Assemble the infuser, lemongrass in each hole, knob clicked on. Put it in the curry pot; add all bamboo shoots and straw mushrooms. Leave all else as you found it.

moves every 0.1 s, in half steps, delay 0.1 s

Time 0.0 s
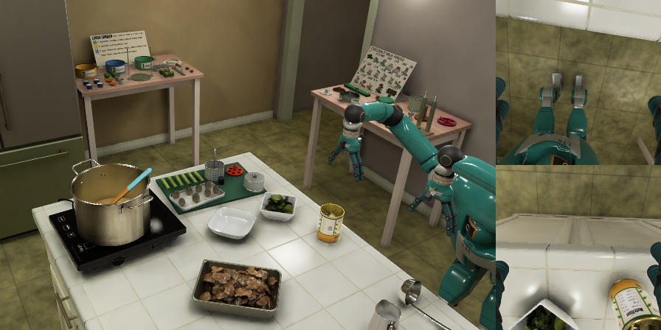C530 R605738657499600500561500421126t500425646i512574647m488574647e657701707 L660734571500600499438501579126t500575645i512426647m488426647e719693529

hold
R500494500e506488500 L500492500
R502478501499500502500e515462497 L502478501499500502500e497494500
R503460503e525436495 L503460503e496484502
R503446503499500502500e528422492 L503448503499500502500e501470508
R503438503499500502500e529416488 L503438503499500502500e507460514
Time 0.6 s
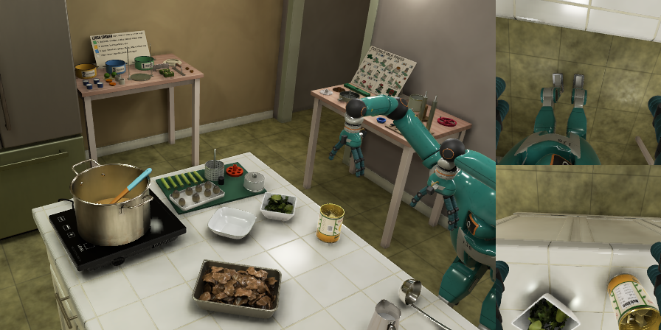C530 R605733657498600499561500421126t500425646i512574647m488574647e660693706 L660729572499600499438501578126t500575645i512426647m488426647e719690530

R503446503499500502500e526422488 L503446503499500502500e508460515
R502456501e523428488 L502456501e511460515
R500462500e521430484 L500462500e513462516
R500464500e523430480 L500464500e513466519
R498470499e521432473 L497472497e513472522
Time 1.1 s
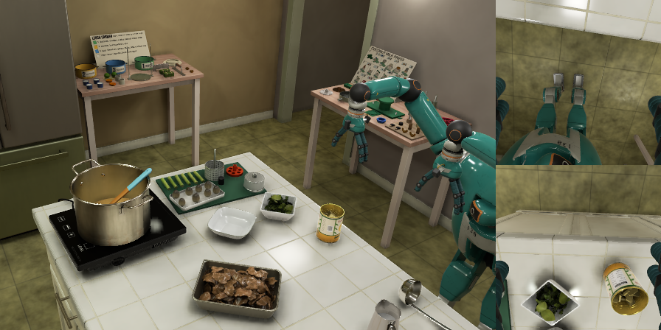C530 R606717658497600498561500421126t500425646i512574647m488574647e667671702 L661713572498600498438501578126t500575645i512426647m488426647e721679534

R495484496501500498500e517438465 L495486496503500497500e512478526
R493504496503500497500e507460464 L492504494e504496517
R493512496 L492512494503500497500
hold
L500494503
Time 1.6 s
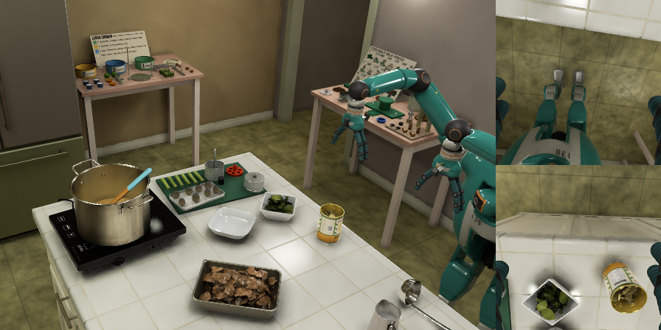C530 R605716657500600500561500421126t500425646i512574647m488574647e670659694 L660712571501600500438501578126t500575645i512426647m488426647e723676539

R503494503
L503496503499498502500
L500498500499484502500e506486502
L498498499500462500500e510478506
L500498500500436500500
